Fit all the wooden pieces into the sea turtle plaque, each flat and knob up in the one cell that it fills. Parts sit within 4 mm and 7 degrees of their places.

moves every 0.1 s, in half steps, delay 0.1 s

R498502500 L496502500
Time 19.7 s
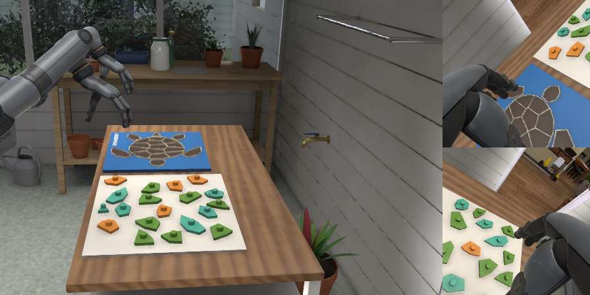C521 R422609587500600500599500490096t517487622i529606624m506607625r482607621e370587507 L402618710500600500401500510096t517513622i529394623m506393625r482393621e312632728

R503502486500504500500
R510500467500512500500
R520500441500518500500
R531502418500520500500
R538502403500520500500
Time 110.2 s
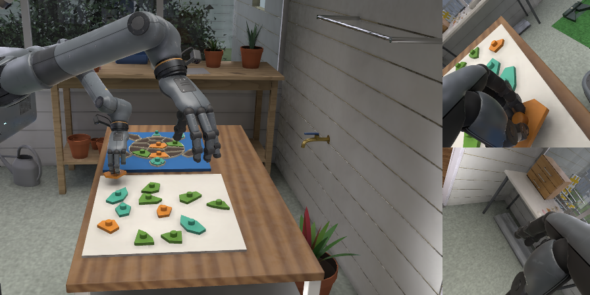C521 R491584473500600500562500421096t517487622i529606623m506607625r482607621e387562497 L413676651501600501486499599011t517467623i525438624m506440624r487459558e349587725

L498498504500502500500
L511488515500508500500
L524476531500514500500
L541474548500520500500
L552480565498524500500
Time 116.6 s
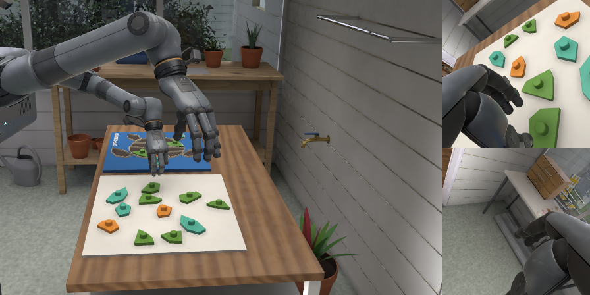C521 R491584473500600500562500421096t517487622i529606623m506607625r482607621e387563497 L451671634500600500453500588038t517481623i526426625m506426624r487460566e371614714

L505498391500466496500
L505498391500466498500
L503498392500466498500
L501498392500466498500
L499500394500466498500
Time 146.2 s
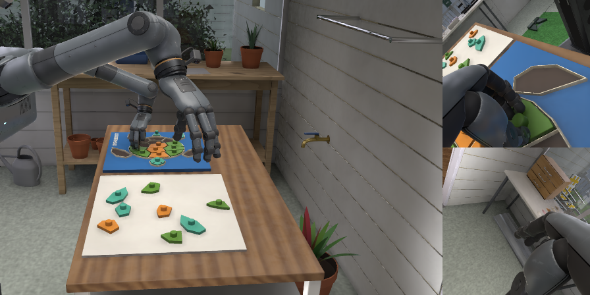C521 R491584473500600500562500421096t517487622i529606623m506607625r482607621e387562497 L420680730500600498512502599028t517476623i525432624m506432625r487458559e353592724

L499464486500492498500t500506500r500502506e506472502
L504462472500484500500t500499500r500501505
L511464453500474500500
L520472433500466500500r500500502
L525484416500464500500
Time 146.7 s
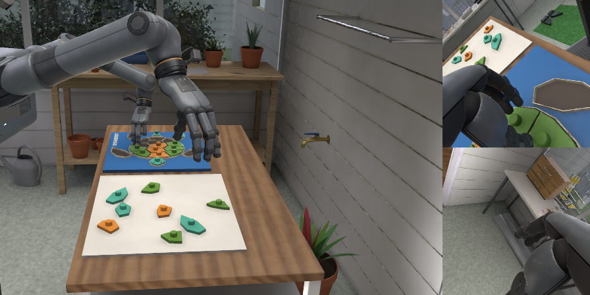C521 R491584473500600500562500421096t517487622i529606623m506607625r482607621e387563497 L423671722501600499497501600039t517481623i526426624m506426625r487460566e352582725

L528492406500464500500r500500501
L528496402500464500500
L528498402500462498500
L530498404500462498500
L530498404500464498500
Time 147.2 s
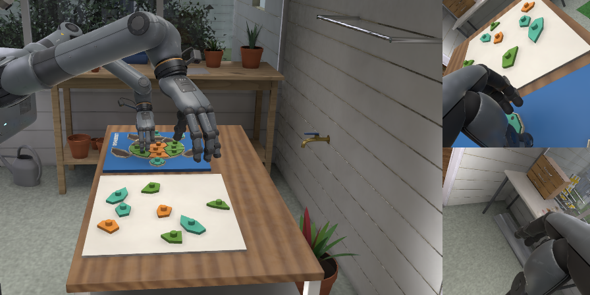C521 R491584473500600500562500421096t517487622i529606623m506607625r482607621e387563497 L433670694500600500460500592038t517480623i526426624m506426625r487460567e353571723

L530498402500464498500
L530498404500464498500
L530498408500466498500
L529496412500468496500e520562505
L528496410502468496500e524584503
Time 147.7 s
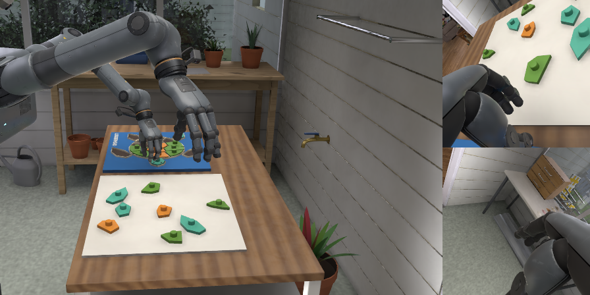C521 R491584473500600500562500421096t517487622i529606623m506607625r482607621e387563497 L442671670500600500433500574038t517480623i526425624m506426625r487460567e356579724

L530496406502466496500
L532498404500464496500
L532498404500462496500
L532496402500462496500
L530496400500462498500
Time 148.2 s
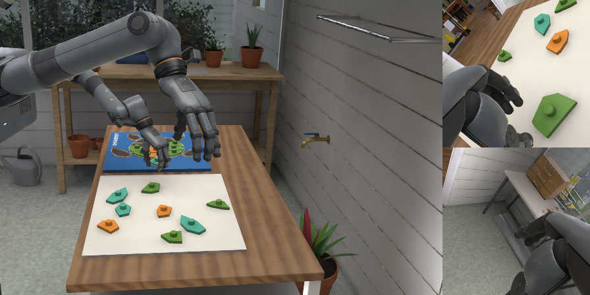C521 R491584473500600500562500421096t517487622i529606623m506607625r482607621e387563497 L451670644501600500412501548038t517480623i526425624m506426625r487460567e363610718

L528498400500462498500
L528500400500464498500
L528500400500464500500
L526500400500464500500
L524500400502464500500
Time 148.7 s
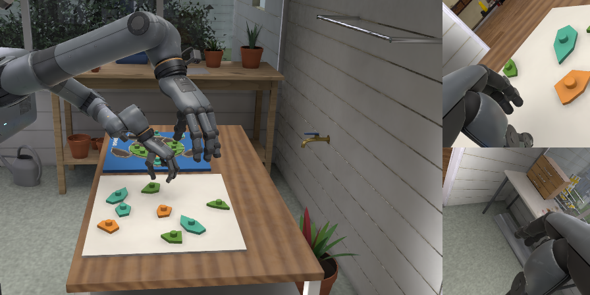C521 R491584473500600500562500421096t517487622i529606623m506607625r482607621e387563497 L460670616500600500401500515038t517480623i526425624m506426625r487460567e381633694

L522500400502464500500
L522500400500464498500e559512378
L522500400500464498500e552500377
L522500400500464500500e544492371
L522502400500464500500e538480369
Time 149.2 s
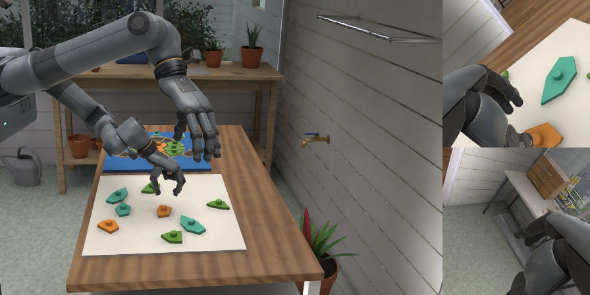C521 R491584473500600500562500421096t517487622i529606623m506607625r482607621e387563497 L467670589500600501402500480038t517480623i526425624m506426625r487460567e396636662

L522510398500464500500e534464370
L520522399500464500500e521456360
L518530407500468500500e504454364
L513534419498476500500e498444376
L508530437498482498500e496440400
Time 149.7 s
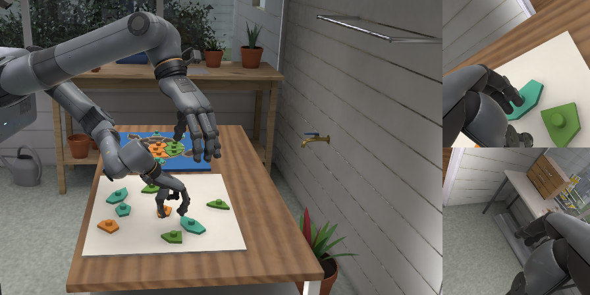C521 R491584473500600500562500421096t517487622i529606623m506607625r482607621e387562496 L473676563499600502413500451038t517480623i526425624m506426625r487460567e400625627

L504524460500488498500e491448422
L501518482e491466446
L500508496e494482472
L498502502498500500500
hold
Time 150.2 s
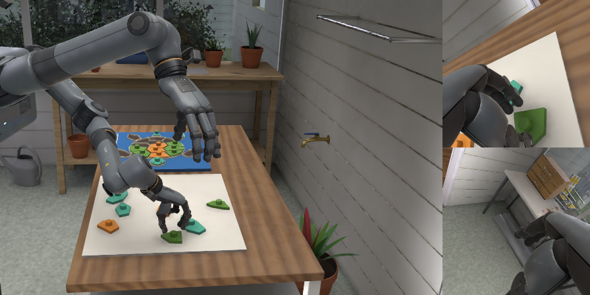C521 R491584473500600500562500421096t517487622i529606623m506607625r482607621e387562496 L475679557500600502416501446038t517480623i526425624m506426625r487460567e399618616

hold
L494514506t500495500i500505500m500506500
L494526506t500490500i499510500m500511500e495492488
L494524506t500489500i499511500m500512500e499490488
L496514506t500490500i499511500m500511500e497490488
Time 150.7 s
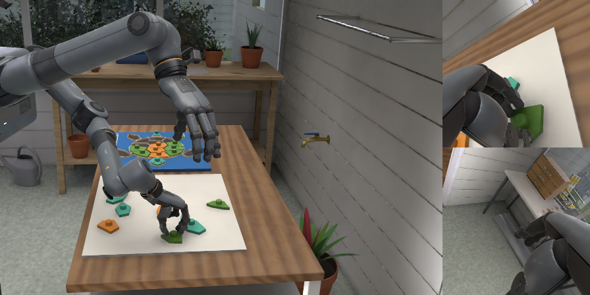C521 R491584473500600500562500421096t517487622i529606623m506607625r482607621e387562497 L475683557500600501416501446020t517472623i525434624m506436625r487460567e399618616

Lt500492500i500504500m500505500
Lt500497500i500502500m500501500
Lt501497499i500502499m500503498
L496502504t501491497i499507498m500507497r500500498
L496494504t502483494i499510497m500510495r500500497
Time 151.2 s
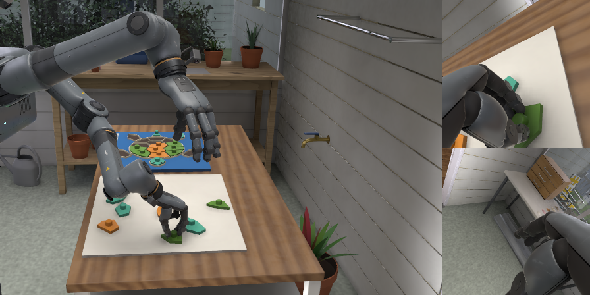C521 R491584473500600500562500421096t517487622i529606623m506607625r482607621e387562497 L476684557500600501416500446013t517469624i525439624m506440625r487460566e399617616

L494482502t502482494r500500497e506486500
L494466502t502482494i499510497m500510496r500500497e515478509
L494460504r500500497e519476509
L494474504r500500497e510482501
Lr500500497
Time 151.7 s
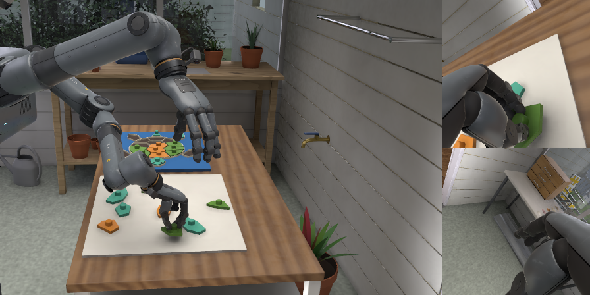C521 R491584473500600500562500421096t517487622i529606623m506607625r482607621e387563497 L475677557500600501416500446011t517468623i525439625m506441625r487460561e404614620

hold
Lr500499497
L496498504
L495488520500504500500
L493476543498510500500r500499499
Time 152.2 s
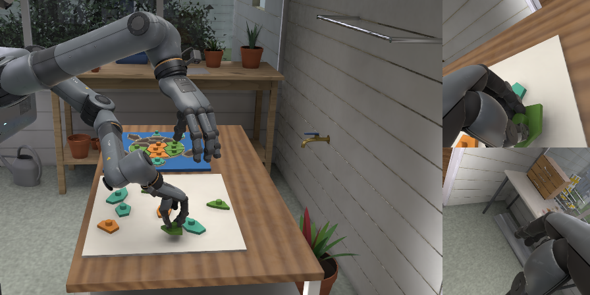C521 R491584473500600500562500421096t517487622i529606623m506607625r482607621e387563497 L475675559500600501415500447011t517468623i525439625m506441625r487459557e405614623

L490474569498514500500
L487476589500516498500
L486486603502516500500e515506619
L485496609502516500500
L485500611500518500500
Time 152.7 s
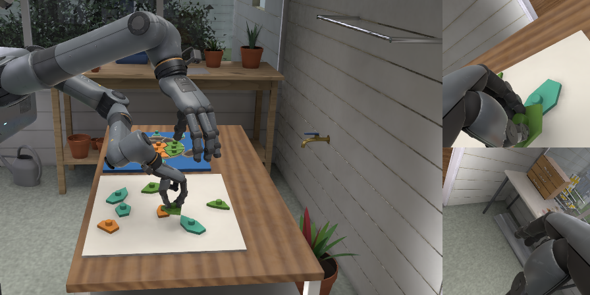C521 R491584473500600500562500421096t517487622i529606623m506607625r482607621e387562497 L472670582501600501409501460011t517468623i525439625m506441625r487458557e410617655

L487502611500518502500
L487502611502516502500e477488608
L485502609502516500500e470478606
L485502609500516500500e462476601
L487502609500516500500e456472595
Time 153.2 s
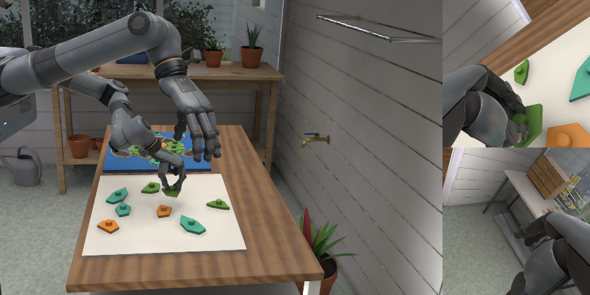C521 R491584473500600500562500421096t517487622i529606623m506607625r482607621e387562497 L469671609501600501404501474011t517468623i525439625m506441625r487458557e404615682

L487502609500516500500e451466587
L487500607500518500500e447460581
L487500607502518500500e442456574
L485502609502516500500e442450564
L487502609500516500500
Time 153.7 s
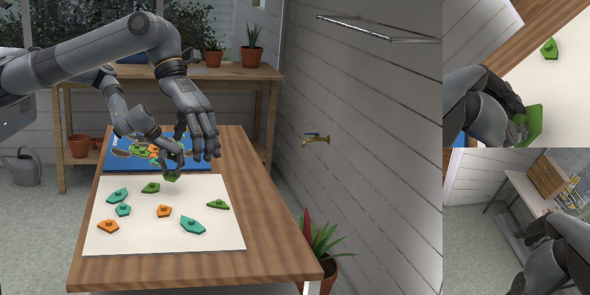C521 R491584473500600500562500421096t517487622i529606623m506607625r482607621e387562497 L465671642501600502400502491011t517468623i525439625m506441625r487458557e384601711

L487502609500516500500
L487502609500516500500
L487502607500516500500
L485504607500516500500
L485504609500516500500
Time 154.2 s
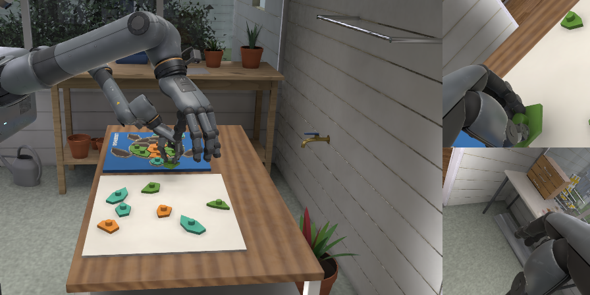C521 R491584473500600500562500421096t517487622i529606623m506607625r482607621e387562497 L461671672502600502400502507011t517468623i525439625m506441625r487458557e367584721

L485502609500516500500t501482494r500499500
L487502607500516500500
L486504603500516500500
L486504597500516500500
L487502581500514500500
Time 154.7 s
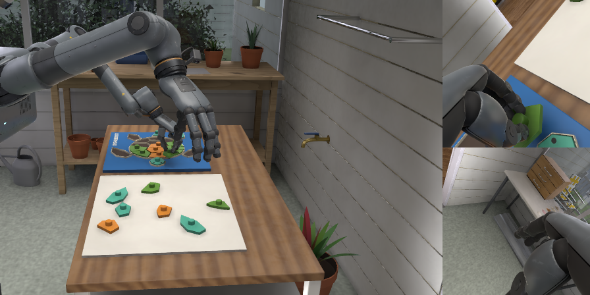C521 R491584473500600500562500421096t517487622i529606623m506607625r482607621e387562497 L457671701502600501403502523011t516468623i525440625m506441625r486457557e359572722

L488502567500512500500
L490504559500510500500
L489502557500510500500
L488502561500512502500
L488502567500512502500
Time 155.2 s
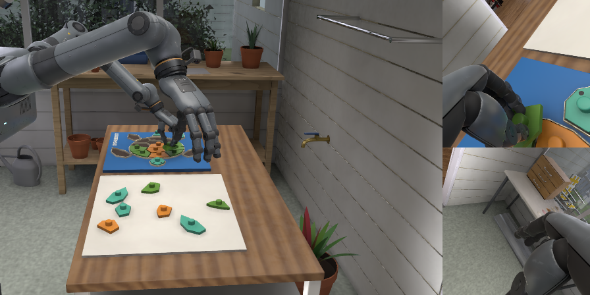C521 R491584473500600500562500421096t517487622i529606623m506607625r482607621e387562497 L455671719503600501405502532011t516468623i525440625m506441625r486457557e359570722

L488502573500512500500
L487502589500514500500
L486502601498518500500
L485502607498518498500
L486502605500516498500
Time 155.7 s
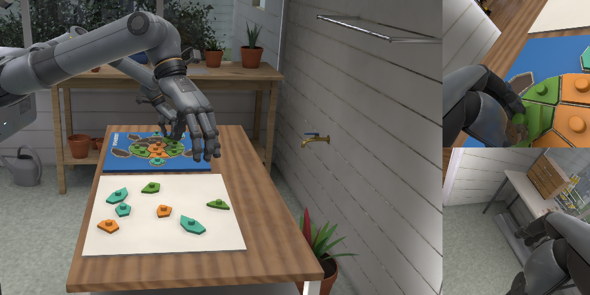C521 R491584473500600500562500421096t517487622i529606623m506607625r482607621e387562497 L452671744503600500410503544011t516468623i525440625m506441625r486457557e362577722

L488510591502514498500
Re517500519 L488520571502510500500e543582485
L491528547e539576484
L490532525500500500500e533562484
L495518508
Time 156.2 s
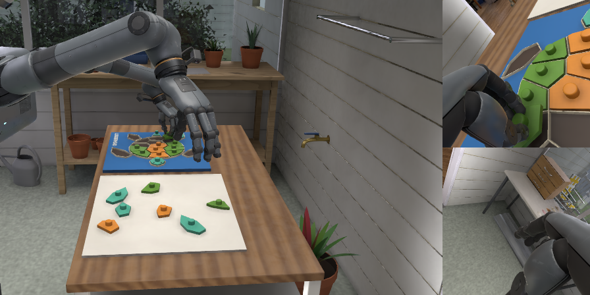C521 R491584473500600500562500421096t517487622i529606623m506607625r482607621e387562497 L450676761503600500414503551011t516468623i525440625m506441625r486457557e370594720

L496504500
L498496498502500500500
hold
Lm500509497
hold
